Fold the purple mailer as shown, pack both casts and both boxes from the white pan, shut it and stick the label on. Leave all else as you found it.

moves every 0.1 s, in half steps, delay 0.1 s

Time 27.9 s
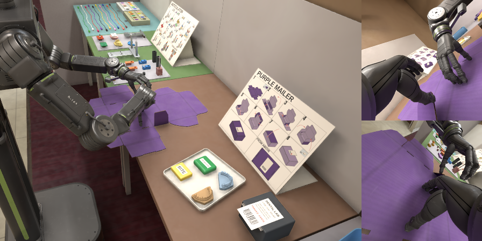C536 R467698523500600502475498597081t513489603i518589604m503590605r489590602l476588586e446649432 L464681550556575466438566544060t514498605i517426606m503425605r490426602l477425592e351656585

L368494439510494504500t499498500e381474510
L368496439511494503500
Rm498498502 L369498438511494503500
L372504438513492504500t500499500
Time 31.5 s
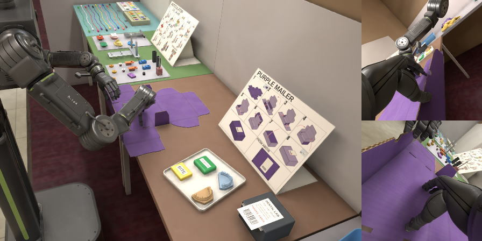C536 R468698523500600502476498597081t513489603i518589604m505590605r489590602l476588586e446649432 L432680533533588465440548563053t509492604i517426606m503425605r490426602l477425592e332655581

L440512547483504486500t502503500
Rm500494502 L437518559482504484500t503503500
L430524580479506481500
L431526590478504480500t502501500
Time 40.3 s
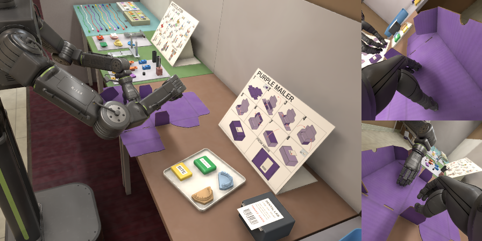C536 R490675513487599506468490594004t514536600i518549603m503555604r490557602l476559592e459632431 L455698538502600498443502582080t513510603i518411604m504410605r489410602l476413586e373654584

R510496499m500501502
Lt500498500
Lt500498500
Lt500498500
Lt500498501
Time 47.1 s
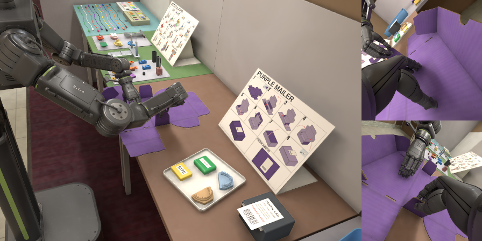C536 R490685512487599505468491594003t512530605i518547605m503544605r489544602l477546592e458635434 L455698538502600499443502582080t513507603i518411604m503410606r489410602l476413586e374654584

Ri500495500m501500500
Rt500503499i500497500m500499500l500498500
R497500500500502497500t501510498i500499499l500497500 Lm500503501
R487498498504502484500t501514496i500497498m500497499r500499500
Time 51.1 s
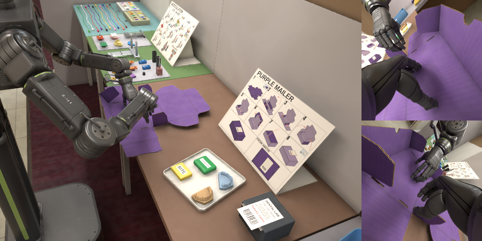C536 R478684508512598513469492595023t512521605i518558606m503556605r489557602l477558592e452636416 L455698538502600499443502582080t514507603i518411604m503410605r489410602l476413586e374654584

R577444528487496541500
R576456526490496535500
R554472520493498524500 Lt499501500m500505501
hold
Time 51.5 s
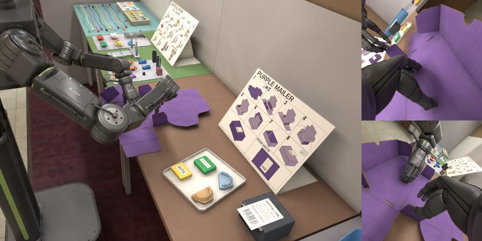C536 R488676511491599506469491595022t513522604i518556606m503556605r489557602l477559592e459632430 L455698538502600499443502582080t513507603i518411604m503410605r489410602l476413586e374654584

R508494503 Lt500499501
hold
Lt500499500
hold
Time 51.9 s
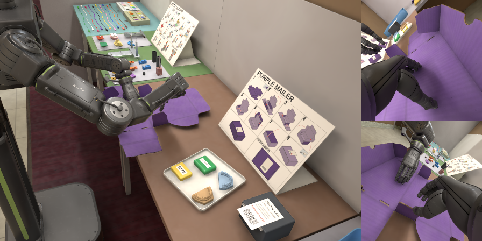C536 R490675512487599505469491595022t513522604i518556606m503556605r489557602l477559592e460631431 L455698538502600499443502582080t513507603i518411604m503410605r489410602l476413586e374654584

Lm501505502
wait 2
R499500499
R487498490503506489500
R475500483506510480500t500502500i500496500m500497500r500497500l500497500e485500442
R473522481506510480500t500505500i500494500m500495500r500495500l500495500
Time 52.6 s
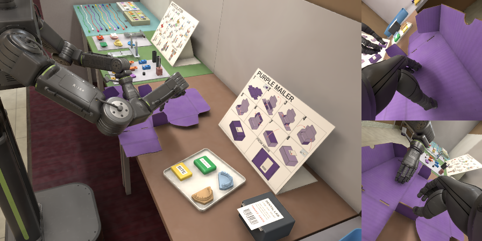C536 R490675512490599506470492595022t513522604i518556606m503556605r489557602l477559592e459632428 L455698538502600499443502582080t513507603i518411604m504410605r489410602l476413586e374654584

R480546488i500494500m500495500r500495500l500495500
R492552494t500504500i500493500m500495500r500495500l500495500
R497544500t500504500i500493500m500495500r500495500l500495500
R499532499t500504500i500493499m500495500r500495500l500495500 Lt501500500
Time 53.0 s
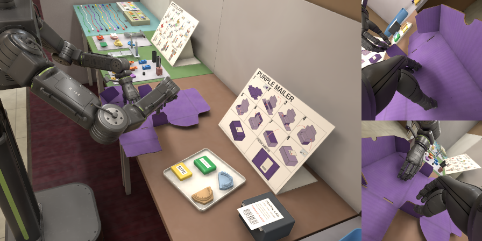C536 R487680510497600508473492596011t513527604i518549606m503551605r489551602l477553592e456634424 L455698538502600499443502582080t513507603i518411604m503410605r489410602l476413586e374654584

R497524500t500504500i500494499m500495500r500494500l500495500 Lm500506502
R499516499t500504500m500494500r500494500l500495500
Rt500504500m500495500r500495500l500495500
Rt500503499m500499499r500495500l501493500
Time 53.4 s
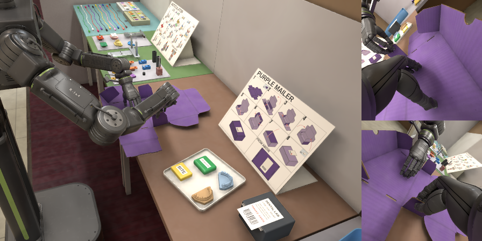C536 R487684510497600508473491596001t513530605i518543605m503544606r489545603l476547592e456635424 L455698538502600499443502582080t513507603i518411604m503410605r489410602l476413586e374654584

R499502501t501510496i499496498m500499498r500498499
Rt502517493i499493497m501498498r501496498
R497502500t502519492i499492496m501497498r501496498l501499500
R490500498503502492500r501497499l502499499
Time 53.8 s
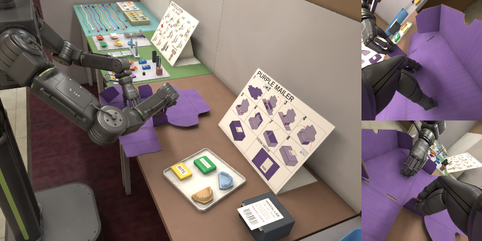C536 R487684510498600508472492596000t512531604i518541605m503543604r489544603l476542592e456635425 L455698538502600499443502582080t513507603i518411604m503410605r489410602l476413586e374654584

R482498496504502482500m500497498l502498499
R473498495507504473500t502517493i499493497r501496498 Lt500499500
R468498493509504469500l502499499
R462500492512504463500m500497499
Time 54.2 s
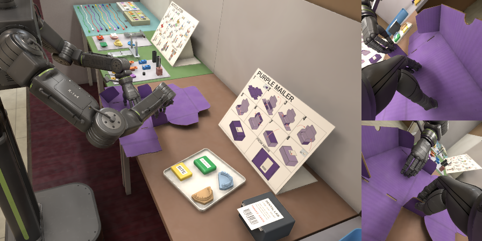C536 R486684510507599510473492596000t512531604i518541604m504543604r489544603l475542592e454635419 L455698538502600499443502582080t513507603i518411604m503410605r489410602l476413586e374654584

R456504487513504456500 Lm500506502
R451510484515504452500
R448514484515504455500t503517493r501496498l504499500
R451520484
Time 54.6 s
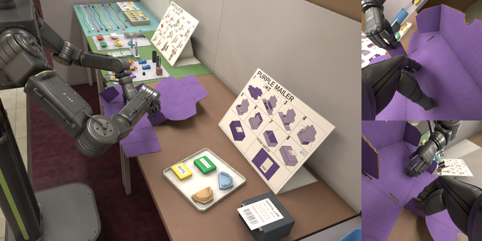C536 R481684508530594516473492596000t511531604i518541605m503543604r489544603l474542592e448637410 L455698538502600499443502582080t513507603i518411604m504410605r489410602l476413586e374654584

R459528487506500489500
R468536490500500503500t505517494r500497499l506497499 Lt499502501
R475544491497500511500i499494498r500498499 Lt499503501
R483552494496500516500t509517494l502497498 Lt499503500
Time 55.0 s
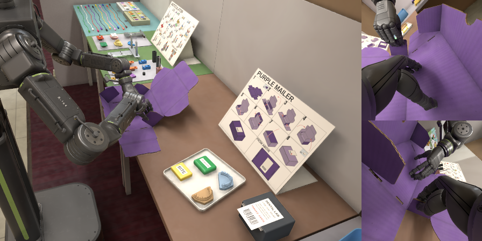C536 R475687506538590519472491596000t509531604i518541604m503543604r490544602l478545593e444638407 L455698538502600499443502582080t513508603i518411604m504411606r489410602l476413586e374654584

R490556496496500516500l500497499 Lt500502499
R494552497496500513500m500498499l498498499
R500546497
R503540497 Lm499505501
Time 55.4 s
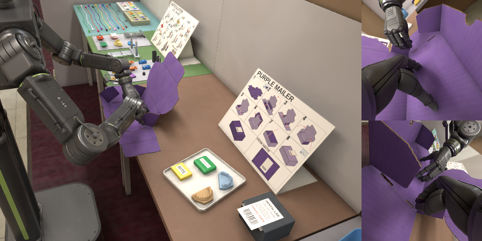C536 R472693506532593518472491596000t512531604i517541605m503543604r489544602l478545592e444640408 L455698538502600499443502582080t513510603i518411604m504410606r489410602l476413586e374654584

R504534496 Lt500500501
R506526497
Rt500513495i500492497m500497499
R500508500
